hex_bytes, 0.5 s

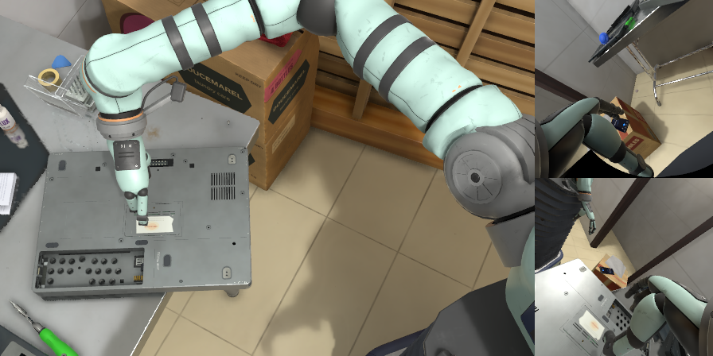R -177 827 368, 1 100 -5, 5 -5 -100, 41, tips 13 3 98, 13 76 99, 5 37 62. L 167 976 49, 1 100 0, 94 0 34, 81, tips 13 10 103, 18 -89 104, 3 -89 105. Camera 949, 0 90 44, 100 0 0

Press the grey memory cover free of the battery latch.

7BA7CDAF67F07EA7F97DB800800800800800800800800800800800800800800800000800800800800800800800800800
